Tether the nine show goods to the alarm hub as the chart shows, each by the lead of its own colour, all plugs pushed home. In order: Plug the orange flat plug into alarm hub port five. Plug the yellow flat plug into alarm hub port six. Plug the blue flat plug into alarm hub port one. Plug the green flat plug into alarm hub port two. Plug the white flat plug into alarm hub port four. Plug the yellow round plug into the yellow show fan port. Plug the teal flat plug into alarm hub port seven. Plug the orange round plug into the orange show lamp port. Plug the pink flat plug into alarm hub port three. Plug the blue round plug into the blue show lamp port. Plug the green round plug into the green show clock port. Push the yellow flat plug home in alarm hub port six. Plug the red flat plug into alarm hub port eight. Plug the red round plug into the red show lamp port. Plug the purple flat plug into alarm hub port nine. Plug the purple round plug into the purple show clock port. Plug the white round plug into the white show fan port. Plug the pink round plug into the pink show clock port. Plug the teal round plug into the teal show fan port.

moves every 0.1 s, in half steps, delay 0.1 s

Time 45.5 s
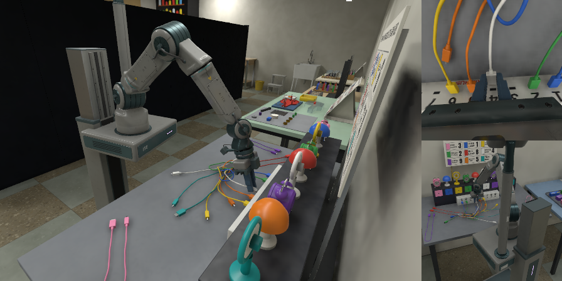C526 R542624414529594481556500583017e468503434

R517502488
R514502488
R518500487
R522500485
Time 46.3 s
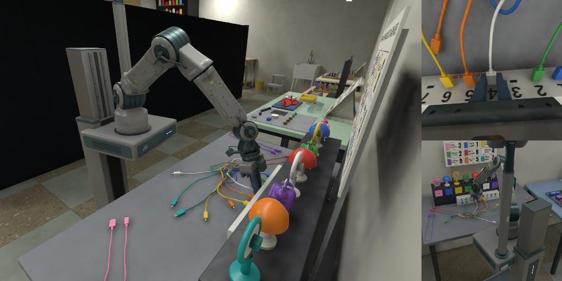C526 R547624410529594482556499583017e469507430

R496500502
hold
hold
R496500502500500500514
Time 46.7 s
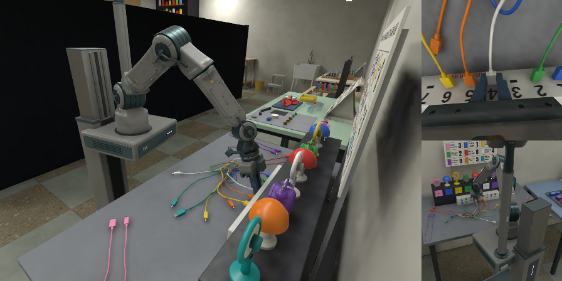C526 R547624410530593481555499583017e469506432

hold
R499500501
hold
R499498501
R490482505500504500500
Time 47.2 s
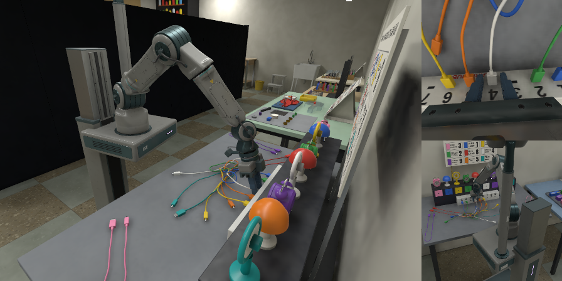C526 R547624410530593481555499583031e469506432

R478466506500510500500
R450450497500524500500
R423448482500540500495
R405466460499554499500e471448536
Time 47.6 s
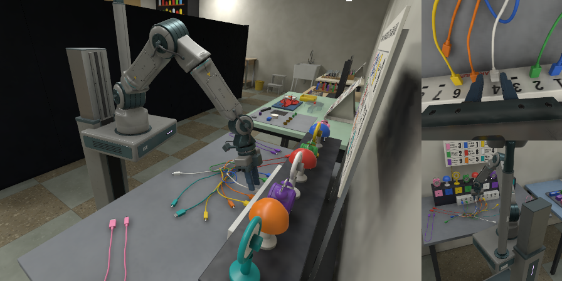C526 R541618411528593478562499578031e466499435

R399492444497562500500
R395508434499564501500
R396508435499564501500
R398510437499564501500
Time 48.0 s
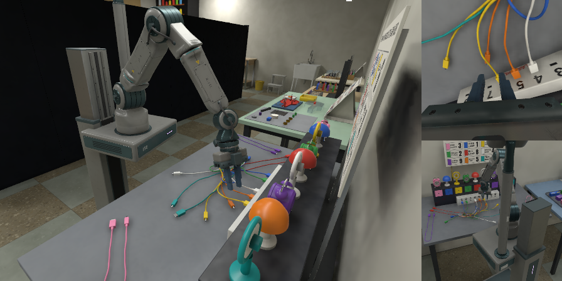C526 R518614398515593467591499541026e461490442

R405514441499558501500
R429522455499546501500
R454524473499530501500
R480518489499514501500
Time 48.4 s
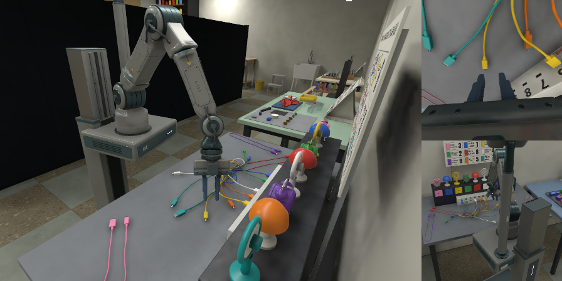C526 R502617388503593463600500506026e462491442

hold
hold
hold
hold
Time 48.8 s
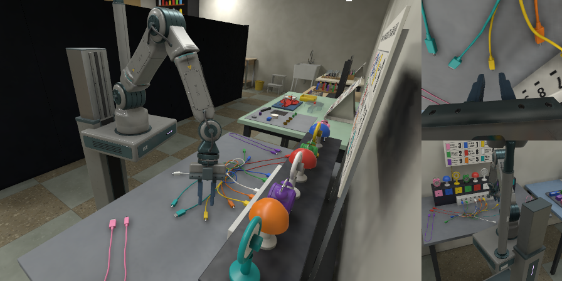C526 R500620387500593463600500500026e463493442

R500516497e505512491
R501534496500498500500e517522488
R501548493
R501548496499498499500
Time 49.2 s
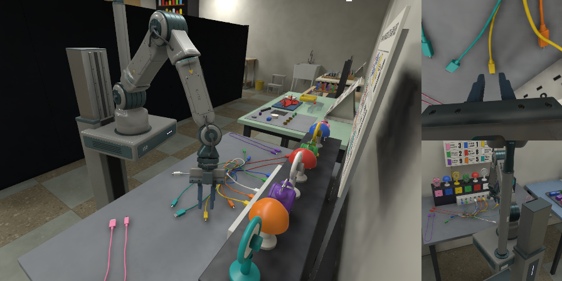C526 R500626386500593463600500501026e467497440

R500538497499498499500
R501522501
R500510500
hold
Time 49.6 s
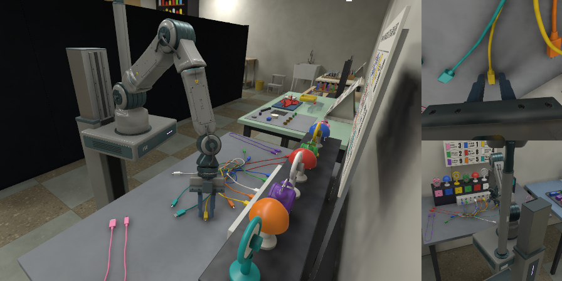C526 R500631386501593462600500502026e471500440

hold
R500500500501500501474
hold
R499500499500500500500
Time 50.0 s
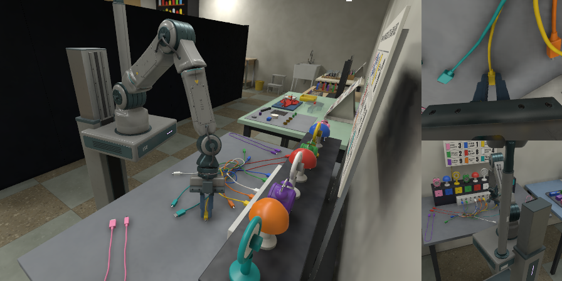C526 R500631386500593463600500502012e471501440

R500500500
hold
hold
R500474500500498500500
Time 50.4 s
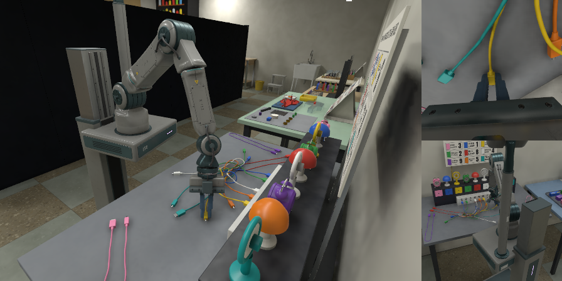C526 R500631385501593462600500502012e471501440

R501444501500496500500
R512410511500490500500
R526394525500482500500
R554408551500472500500e447446524
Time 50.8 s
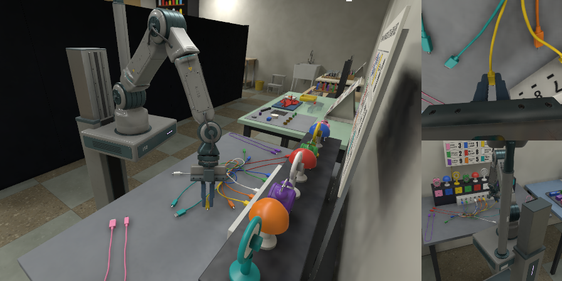C526 R502618387503593462600500507012e464493441

R579436574501464501500
R596460588501460501500
R600472595500458500500
R601478597500460500500
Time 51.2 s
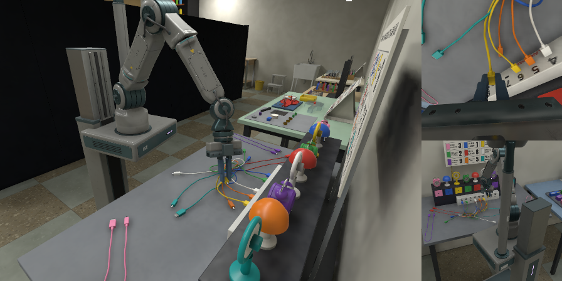C526 R518605403512593464594500533012e457485447

R599478596500460500500
R600478595501458499500e519508512
R599478596501458499500e521512506
R599480593501460499500e528518505
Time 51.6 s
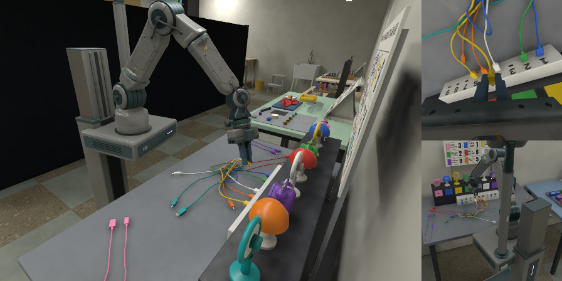C526 R541600426523593470578500562012e463486452

R603482586500460500500e535526503
R606492556500464500500e544542489
R605502522501472499500e550556476
R587512492501482499500e546558472
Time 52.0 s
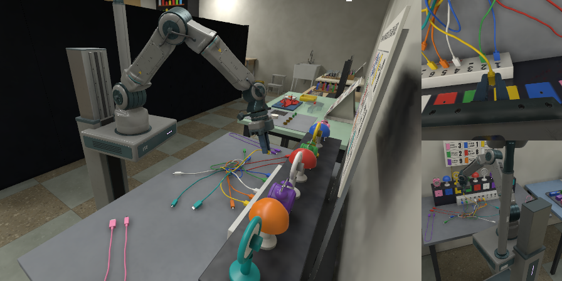C526 R560597438529593476562501579012e469491452

R564512478500490497500
R532506483
R510502493
R501500499500500500500
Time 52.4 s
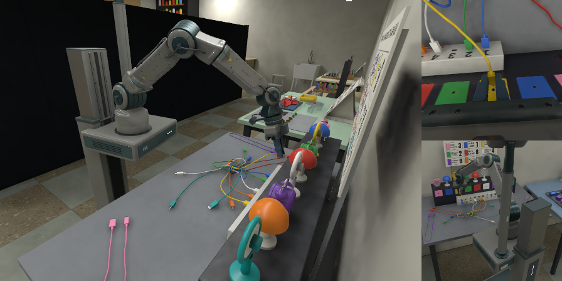C526 R571599436532592479556500583012e477501447

R500500500
hold
hold
hold
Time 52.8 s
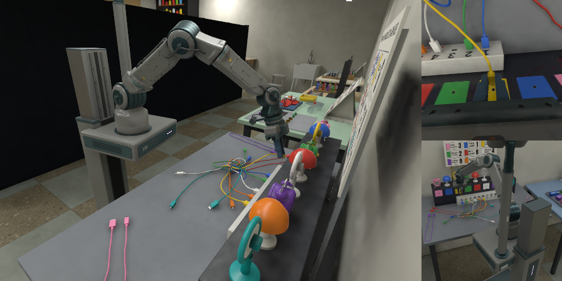C526 R571599436531593479556500583012e477501447

R508500494
R517500488499500499500
R519500488
R518500490
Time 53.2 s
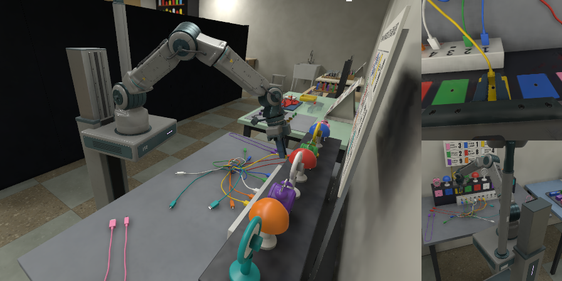C526 R574599434532592478556500583012e478503447

R519500488
R524500484
R519500485
hold
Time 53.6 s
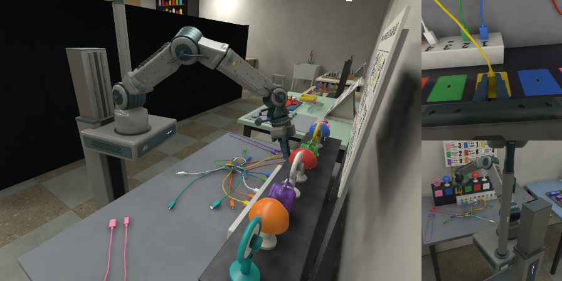C526 R577599432531593479556500583012e480506446

R504500498
R499500501
R497500503
hold
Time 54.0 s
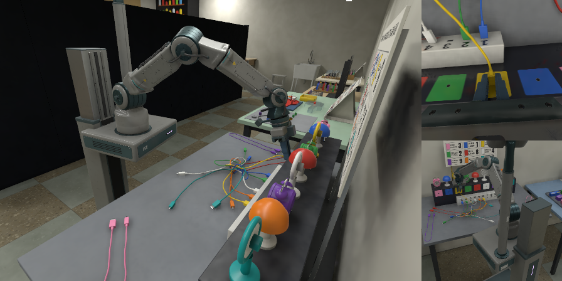C526 R577599432532592478556500583012e480505446

hold
R496500502501500501515
R496500502501500501514
hold
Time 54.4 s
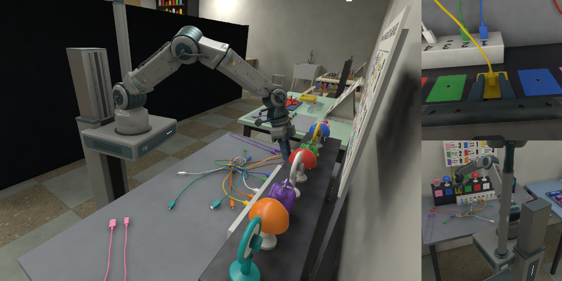C526 R576600432532592479556500583027e480505446

hold
R494488503500504500500
R480466506500512500500
R456456500500528500500
R425462484500552500500e464444529
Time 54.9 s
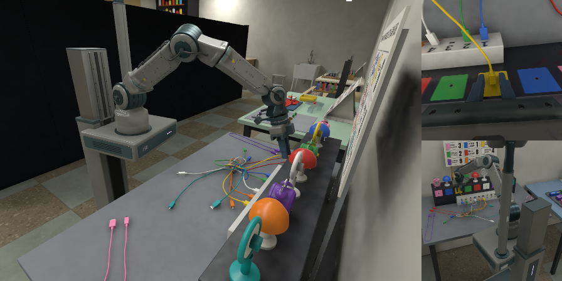C526 R574597433531592478559500581026e478503448

R404484465500572500505e468452528
R398508448501580501500
R399526441501582501500
R402534438501582501500
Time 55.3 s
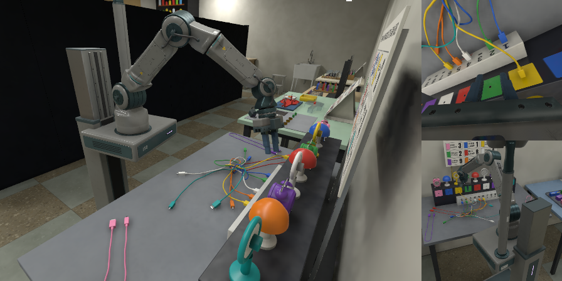C526 R556593426518593467589499546031e472493453

R401534442501582501500
R401532442501582501500
R399532444501582501500
R401532445501582499500e495510473
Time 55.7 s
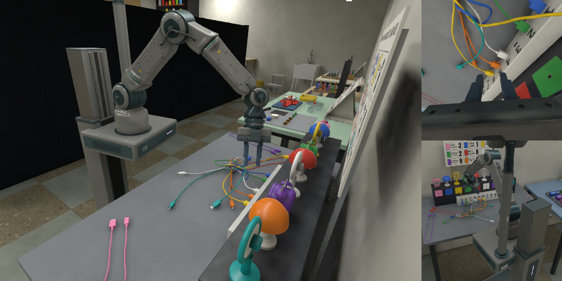C526 R536600414496593464599500488031e471492453

R402534446501582499500
R404536445501580499500
R418538456501570501500
R443540471501552501500
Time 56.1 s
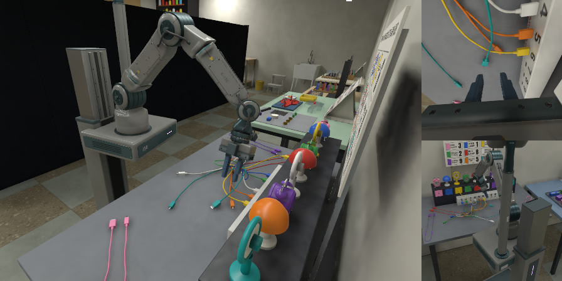C526 R516607402478594474575499434031e470495448

R468532484500530500500
hold
R497502500500502500500
R501500501500500500500
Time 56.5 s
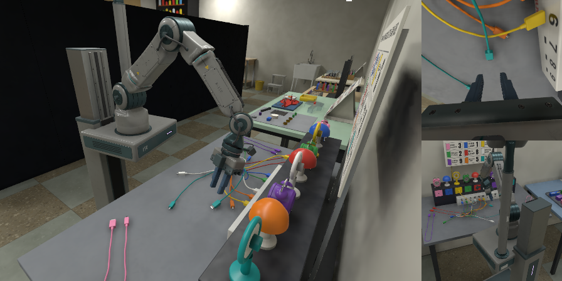C526 R507613397472594481556500417031e471498444

hold
R501514501503500494500
R504536504509500484500
R503560506515498478500
